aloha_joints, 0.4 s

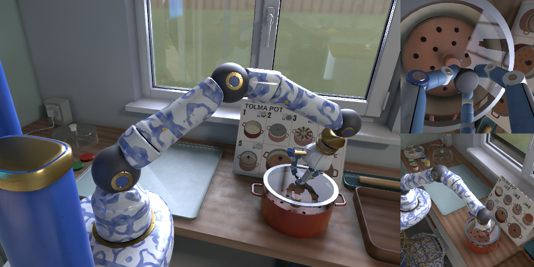R joints 46 53 -29 67 44 80 -74, 407 -433 155, 25 31 -92, 97 -15 21, 23, tips 0 -19 146, 17 10 146, -17 10 146. Torso joints 556. Base. Camera -427 -357 702, 85 27 -45, 30 -95 1
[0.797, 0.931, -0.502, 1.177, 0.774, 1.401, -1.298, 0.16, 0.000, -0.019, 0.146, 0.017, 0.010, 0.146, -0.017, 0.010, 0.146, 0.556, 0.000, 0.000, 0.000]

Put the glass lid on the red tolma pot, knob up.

[0.814, 0.941, -0.485, 1.196, 0.793, 1.381, -1.326, 0.06, 0.000, -0.013, 0.143, 0.007, 0.004, 0.141, -0.006, 0.005, 0.141, 0.556, 0.000, 0.000, 0.000]
